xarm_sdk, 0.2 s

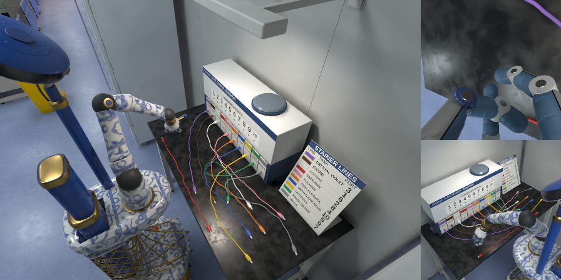R 396 347 914, 19 47 -86, -42 -76 -50, 21, tips 0 28 102, 12 7 146, -12 7 147. Base. Camera 114 -739 1892, 31 64 -70, 88 -47 -3
arm.set_servo_cartesian([395.8, 346.6, 914.4, -149.8, 2.7, -27.2])
arm.set_gripper_position(126)
arm.move_thumb(0.0, 28.4, 101.6)
arm.move_index(11.9, 6.9, 146.4)
arm.move_middle(-11.7, 6.8, 146.6)
base.move(0.0, 0.0, 0.0)

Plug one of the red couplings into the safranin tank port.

arm.set_servo_cartesian([362.9, 335.6, 912.1, -150.2, 1.8, -17.7])
arm.set_gripper_position(125)
arm.move_thumb(0.0, 28.2, 101.8)
arm.move_index(12.1, 7.2, 146.6)
arm.move_middle(-12.3, 7.1, 146.1)
base.move(0.1, 0.0, 0.0)
